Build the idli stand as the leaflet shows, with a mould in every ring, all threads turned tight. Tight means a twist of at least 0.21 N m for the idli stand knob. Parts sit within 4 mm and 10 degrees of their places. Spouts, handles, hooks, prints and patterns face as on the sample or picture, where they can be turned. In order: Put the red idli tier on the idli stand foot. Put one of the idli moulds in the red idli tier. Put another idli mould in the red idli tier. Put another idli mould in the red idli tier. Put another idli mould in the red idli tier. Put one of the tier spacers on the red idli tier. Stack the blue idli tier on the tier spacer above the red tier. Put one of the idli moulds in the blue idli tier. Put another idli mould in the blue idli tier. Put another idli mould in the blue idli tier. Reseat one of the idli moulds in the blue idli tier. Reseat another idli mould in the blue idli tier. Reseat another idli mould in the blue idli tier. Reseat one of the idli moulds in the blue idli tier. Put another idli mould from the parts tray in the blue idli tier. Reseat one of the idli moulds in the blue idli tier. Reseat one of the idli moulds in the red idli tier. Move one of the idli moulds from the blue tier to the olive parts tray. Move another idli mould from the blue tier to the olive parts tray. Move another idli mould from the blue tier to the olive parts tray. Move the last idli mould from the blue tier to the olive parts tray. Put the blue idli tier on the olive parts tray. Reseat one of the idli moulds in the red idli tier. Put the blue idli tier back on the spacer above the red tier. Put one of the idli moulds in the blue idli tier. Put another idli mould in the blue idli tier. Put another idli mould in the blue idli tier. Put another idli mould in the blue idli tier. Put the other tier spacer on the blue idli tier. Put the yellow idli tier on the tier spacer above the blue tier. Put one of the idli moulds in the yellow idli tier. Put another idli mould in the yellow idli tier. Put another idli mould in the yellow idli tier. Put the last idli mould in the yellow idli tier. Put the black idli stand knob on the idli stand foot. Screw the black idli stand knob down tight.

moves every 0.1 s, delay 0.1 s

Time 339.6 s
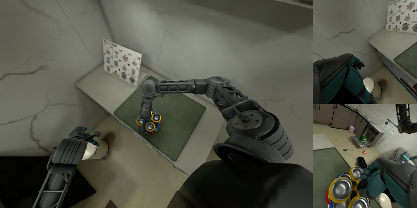C563 R488665310500600500471500404025t514526624i524565625m506566625r490540560e579610332 L413641276500600501577500437096t515512623i521394624m504394625r487393622e414610171

R500501500500520500500t502515496i499492498m500492497r500501498
R500501500500521500500r500501498
R500501500500532500500
R500501500500545500500
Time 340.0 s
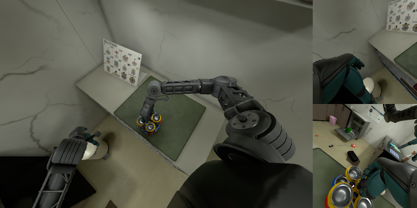C563 R488665310501600500445501416024t514526624i524565625m506566625r490542557e586607331 L413641276500600501577500437096t515512623i521394624m504394625r487393622e414610171

R500501500500552501500r500501499e533499486
R499501499500552501500e529521472
R499501499500553500500e522542457
R499502500500554500500e512548450
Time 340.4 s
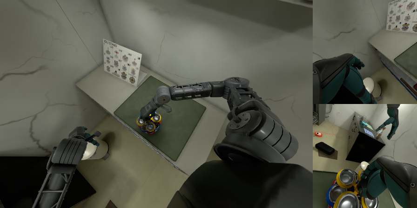C563 R487664310500600500406500467024t514526624i524565625m506566625r490543556e598608326 L413641276500600501577500437096t515512623i521394624m504394625r487393622e414610171

R500502501500556500500
R500501501501558500500t504516496i498494498m500492498
R500501501501561499500
R500501501500562499500
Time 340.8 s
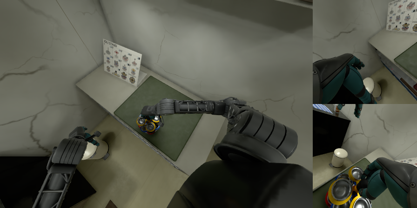C563 R487665310500600499409500541024t514526624i524564625m506565625r490543555e600627306 L413641276500600500577500437096t515512623i521394624m504394625r487393622e414610171

R500501501500558499500t502510498i499495499m500495499
R500500501501547499500t500503500i500499500m500499500
R500500500501530499500t499499500i500501500m500502500
R501500500500504499500t500497500i500504500m500504500
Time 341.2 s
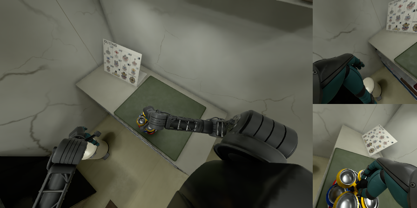C563 R487664311499600499463500593025t515525624i524565625m507565625r490543555e584643285 L413641276500600500577500437096t515512623i521394624m504394625r487393622e414610171

R501500500500479499500t500497500i500505500m500504500
R501500501500458499500m500503500e538477537
R500500500500446500500i500503500m500503500r500500501
R500500500500440500500i500502500r500499505
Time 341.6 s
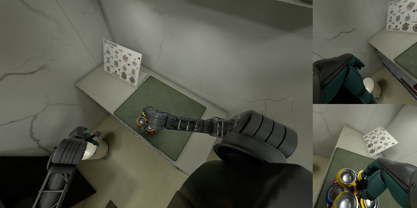C563 R487664311500600500447501585033t514522624i524569625m507570625r490543555e589640289 L413641276500600500577500437096t515512623i521394624m504394625r487393622e414610171

R500500498500439501500i500502500r500499506
R500500499499441501500t501500500m500501500r500499505
R500498500499444501500r500499505
R499498500499446500500r500499504e491455548
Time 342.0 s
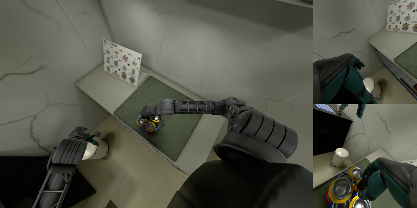C563 R487665310501600500402501518036t514521624i524572625m507572625r490542561e601621311 L413641276500600501577500437096t515512623i521394624m504394625r487393622e414610171

R499499500499447500500r500499504e481460543
R500500502499447500500
R501500502499447500500
R500500498499445500500
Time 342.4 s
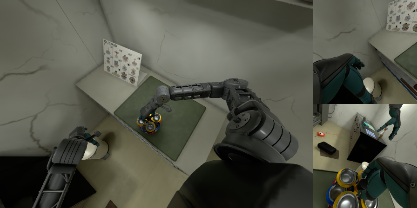C563 R488665311501600501415501448036t515521624i524572625m507572625r490540566e595607328 L413641276500600501577500437096t515512623i521394624m504394625r487393622e414610171

R499499498499443500500
R499499500500440500500
R500500500500439500500e445503509
R500500500500444499500t500505500i500495500m500495500
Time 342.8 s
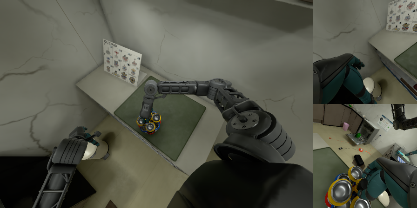C563 R488665310500600500476500403036t515521624i524572625m507572625r490540566e578612330 L413641276500600500577500437096t515512623i521394624m504394625r487393622e414610171

R500499501500455499500
R500499500500470499500t500505500m500495500
R501500500501486500500t499500500i500495500m500495500
R500500500501496500500t499499500m500495500
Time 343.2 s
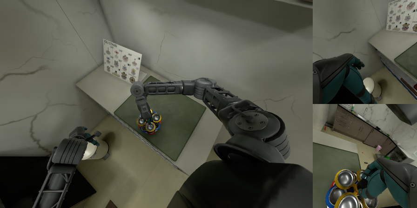C563 R488664310500600500538500408028t516525625i524567625m507568625r490540566e562612332 L413641276500600500577500437096t515512623i521394624m504394625r487393622e414610171

Ri500495500m500500499
Rt500507499i500499500m500498499r500500499
R500500501500501500500t501514497i499497499m500495498r500500497
R500500500500511500500
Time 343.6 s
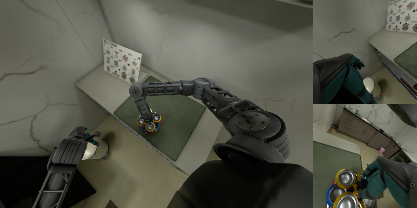C563 R488664310500600500542500409027t515524625i524565626m507566625r490540566e561612332 L413641276500600500577500437096t515512623i521394624m504394625r487393622e414610171

R501501500500523500500i499495498r500500497
R501501500500539500500t501512497i499494498m499493498r500500497
R500501499500551500500
R500502500500559500500t502514497m499492498r500500497e552490498
